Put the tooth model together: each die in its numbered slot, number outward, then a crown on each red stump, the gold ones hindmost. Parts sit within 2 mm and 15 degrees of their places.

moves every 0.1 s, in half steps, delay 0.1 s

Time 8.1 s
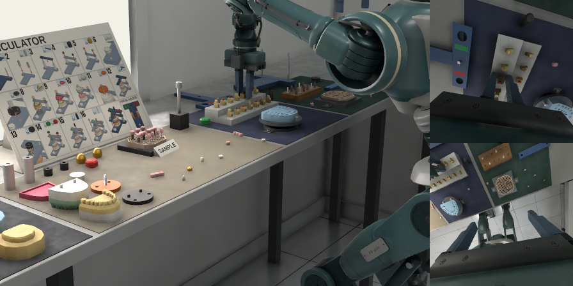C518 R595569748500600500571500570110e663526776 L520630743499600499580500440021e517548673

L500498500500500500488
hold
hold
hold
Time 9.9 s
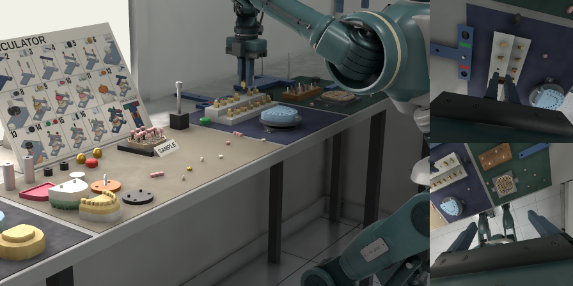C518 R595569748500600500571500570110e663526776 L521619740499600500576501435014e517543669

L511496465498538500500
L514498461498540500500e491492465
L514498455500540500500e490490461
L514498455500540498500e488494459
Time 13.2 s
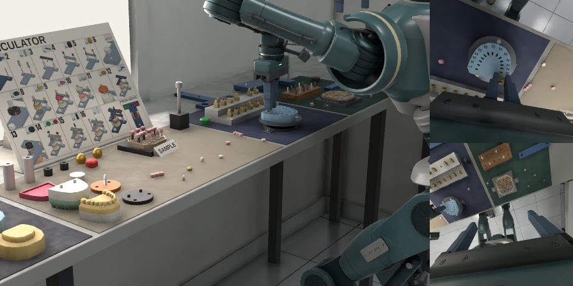C518 R595569748500600500571500570110e663526776 L536625697499600500449500414013e507547632

L500512500
hold
hold
hold
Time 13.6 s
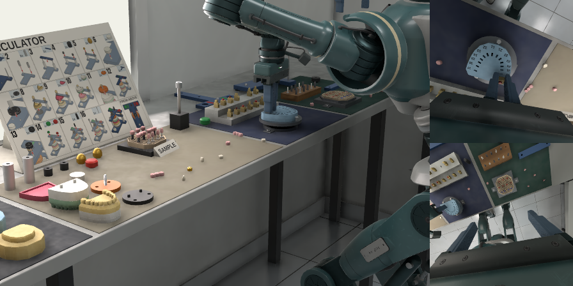C518 R595569748500600500571500570110e663526776 L536627697499600500449500414013e506548632

L500504500500500500510
L498504500500500500508
hold
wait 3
L502488500
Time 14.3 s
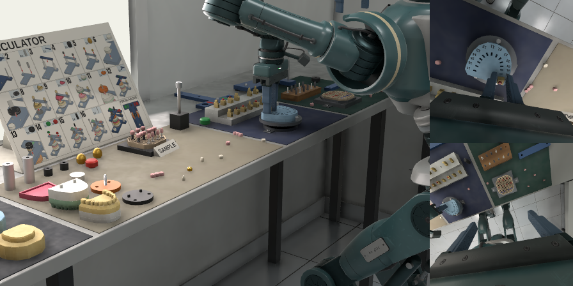C518 R595569748500600500571500570110e663526776 L535628697499600500449500414021e506548632

L502470500
L500456504500496500500
L493456509500488500500e510476497
L491468515500478500500
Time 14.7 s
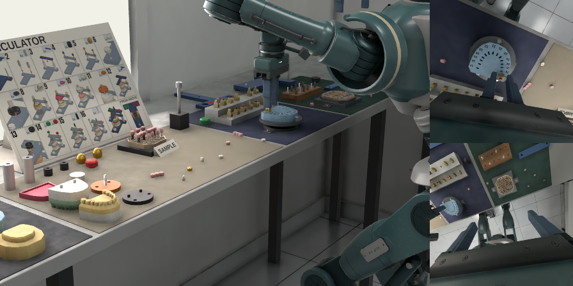C518 R595569748500600500571500570110e663526776 L536622697499600500450500413021e507547631

L488484519500468500500
L486496523500462500500
L486502525500460500500
L486502525500460500500
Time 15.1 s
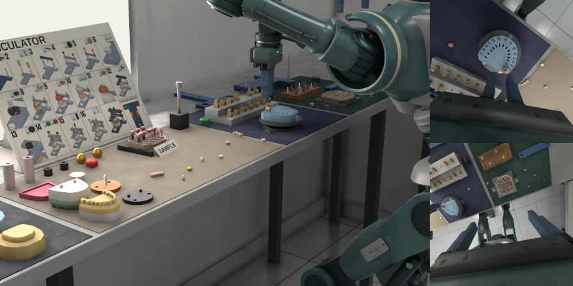C518 R595569748500600500571500570110e663526776 L533618701499600500470500405021e508544633

L486502525500462500500
L486502525500462500500
L486502525500460500500e506490521
L484502525500460500500
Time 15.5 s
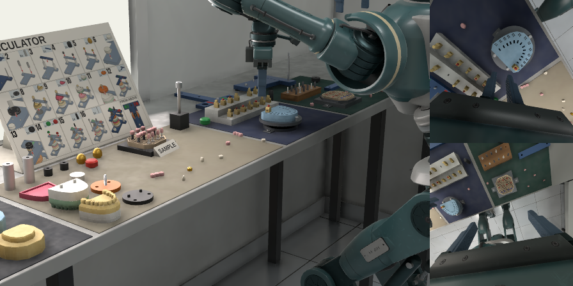C518 R595569748500600500571500570110e663526776 L530618706499600500498500400021e509543638

L483500527502460500500
L486502525502462500500
L486502525500462500500
L486502525500460500500
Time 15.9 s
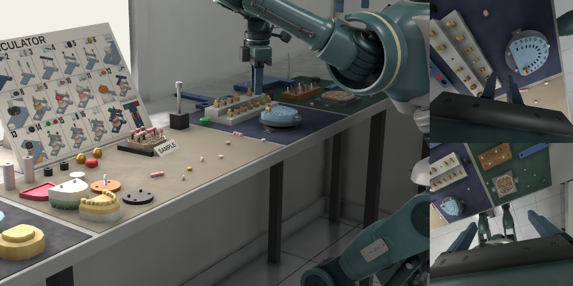C518 R595569748500600500571500570110e663527776 L527619712499600500527500404021e510542642

L485502527500460500500
L486502525500462500500e508492525
L486502525500462500500
L486502523500460502500
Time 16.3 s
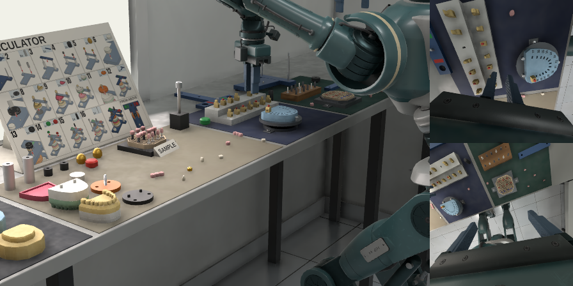C518 R595569748500600500571500570110e663526776 L524619717499600499553500415021e511541647

L488504519500460500500
L488512519500464500500
L488524521502472500500
L490540517500482500500
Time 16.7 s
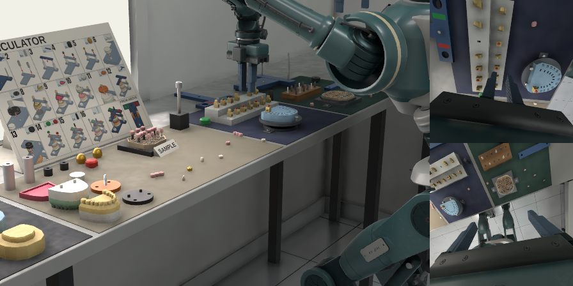C518 R595569748500600500571500570110e663526776 L521620721499600499574500433021e512541651

L493552509500492500500e487538515
L498554502e485540511
L498546500
L500530500
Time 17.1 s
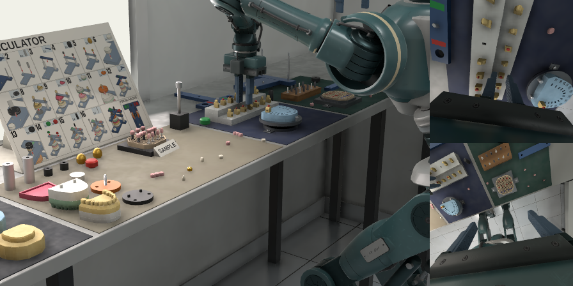C518 R595569748500600500571500570110e663527776 L520630724500600499580500440021e510547655

hold
hold
hold
hold
L502500502500498500487
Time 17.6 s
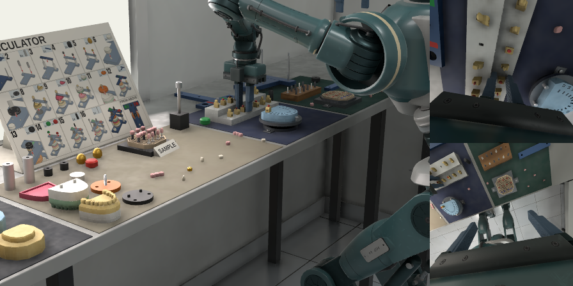C518 R595569748500600500571500570110e663527776 L520634724499600499580500439021e509549656

hold
hold
hold
L500496500
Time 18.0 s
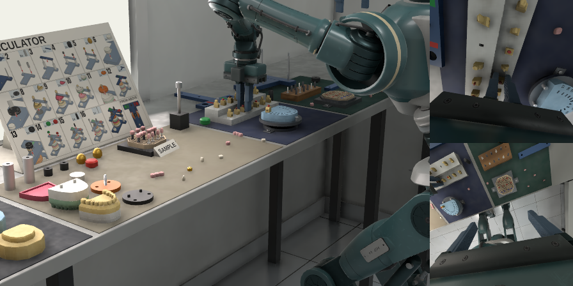C518 R595569748500600500571500570110e663527776 L520634724499600499580500440013e509549656

L500480500
L500458498502500500504
L503436494
L507428489500504500500
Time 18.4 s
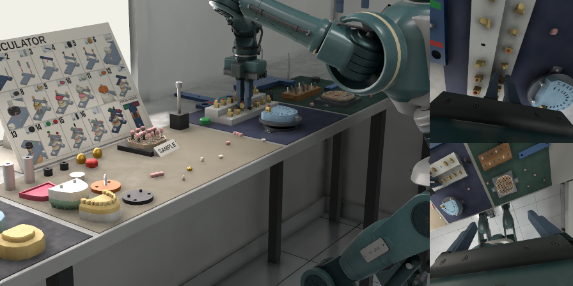C518 R595569748500600500571500570110e663527776 L520630724499600500580500440013e510547655

L511444485498516500500
L512472483498528500500
L512490479500536500500
L514494477500540500500e498496480
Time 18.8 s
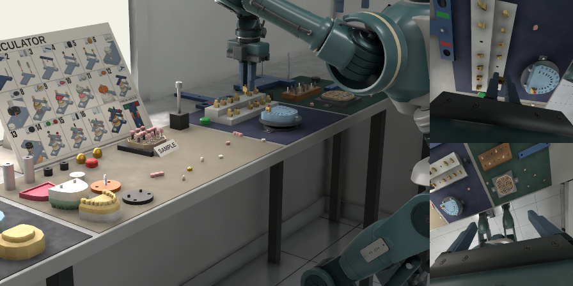C518 R595569748500600500571500570110e663527776 L522619721499600500573500432013e510543650

L519496474500540500500e498496480
L521498472498540500500e496498478
L519498472500540500500e496502478
L517498473500540500500
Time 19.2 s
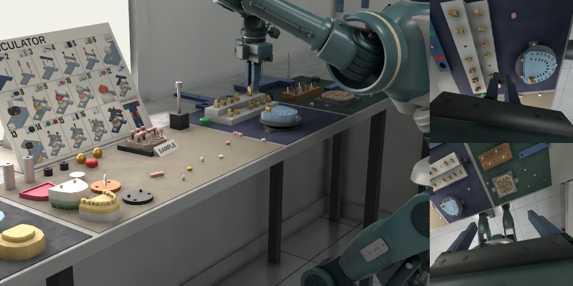C518 R595569748500600500571500570110e663526776 L525618716499600500551500414013e509543645

L519498472500538500500
L519496472498538500500
L519496472498540500500
L519498472500540500500
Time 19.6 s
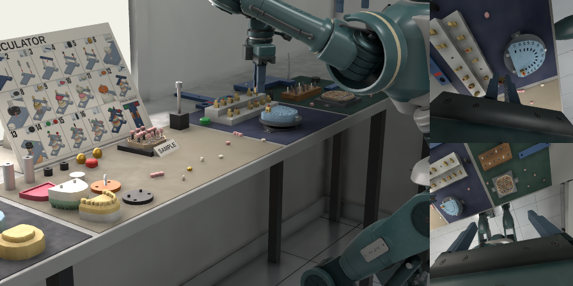C518 R595569748500600500571500570110e663526776 L529617710499600500524500403013e509543640

L519498472500540498500
L519498472498540498500e500500478
L519498472498538500500
L519498472500538500500
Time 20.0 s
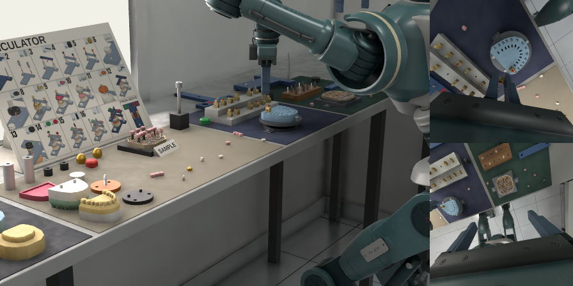C518 R595569748500600500571500570110e663527776 L533617704500600500495500400013e508544635

L517496473500540500500
L516500475500538500500
L516510479500532500500
L514522481500524500500
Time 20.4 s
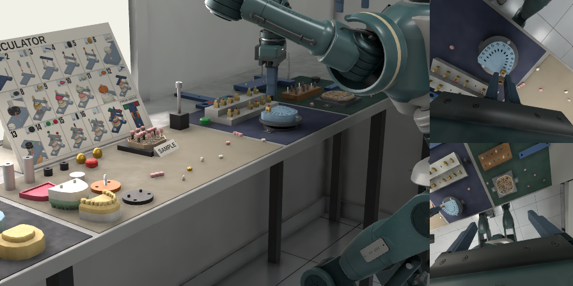C518 R595569748500600500571500570110e663527776 L537616698499600500467500406013e508546631

L507532487498514500500
L503534494
L500522500500502500500
L500508500
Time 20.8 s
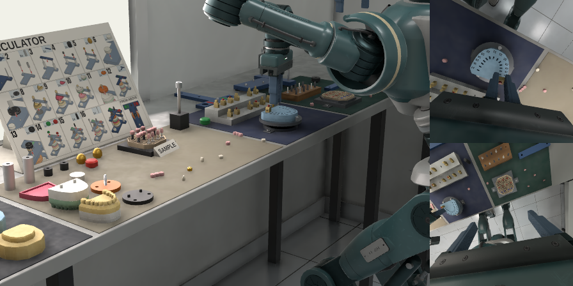C518 R595569748500600500571500570110e663527776 L539622696499600499456499410013e506549631

hold
hold
L498504502502498500500
L496508502e500498498
